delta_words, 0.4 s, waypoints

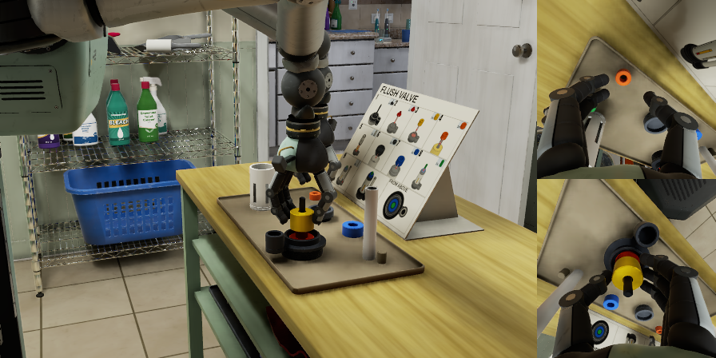R 60 384 1054, 1 100 1, -89 0 45, 41, tips 0 -29 145, 23 27 147, 0 30 147, -23 27 147. L 104 412 1355, 1 100 0, 80 -1 -61, 50, tips 0 35 145, 23 -33 146, 0 -33 147, -23 -102 129. Base. Camera 469, 0 29 96, 100 1 0

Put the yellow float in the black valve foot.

R right 0 open 2t500499501i500500500m500501501r500500500 L down 23 away 9 close 21t500488500i500512500m500512500r500500501 B500500500
